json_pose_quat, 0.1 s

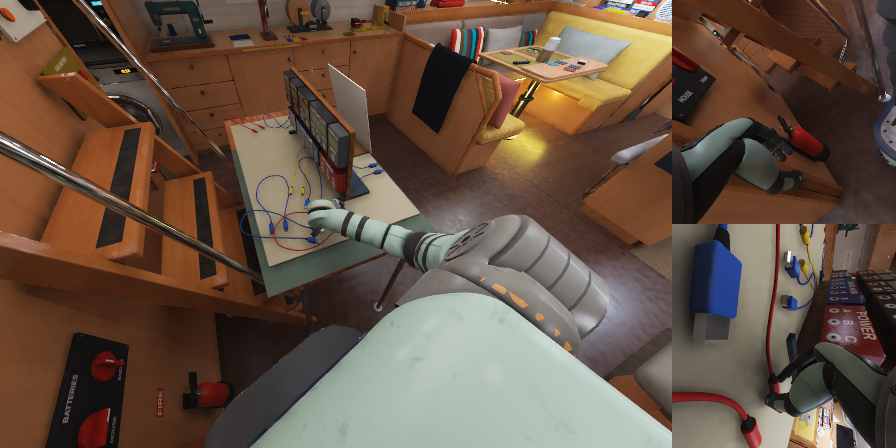R 446 -424 844, -29 -60 -74, 90 -44 0, 10, tips 13 23 105, 13 55 106, 5 37 62. L 134 341 609, 0 0 -100, -98 17 0, 22, tips 12 -22 104, 18 -57 105, 4 -57 105. Base. Head -39 51. Camera 66 -48 1475, 46 -40 -79, -63 -77 2
{"right": {"position": [0.446, -0.424, 0.844], "rotation": [0.190, 0.791, 0.496, -0.304], "gripper": 0.010, "thumb": [0.013, 0.023, 0.105], "index": [0.013, 0.055, 0.106], "middle": [0.005, 0.037, 0.062]}, "left": {"position": [0.134, 0.341, 0.609], "rotation": [0.000, 0.643, -0.766, 0.001], "gripper": 0.022, "thumb": [0.012, -0.022, 0.104], "index": [0.018, -0.057, 0.105], "middle": [0.004, -0.057, 0.105]}, "base": [0.000, 0.000, 0.000], "head": [-0.686, 0.890]}

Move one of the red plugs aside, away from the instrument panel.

{"right": {"position": [0.446, -0.423, 0.841], "rotation": [0.190, 0.791, 0.497, -0.302], "index": [0.013, 0.055, 0.105], "middle": [0.005, 0.036, 0.062]}, "left": {"position": [0.134, 0.341, 0.610], "gripper": 0.023, "index": [0.018, -0.058, 0.105]}, "head": [-0.689, 0.889]}
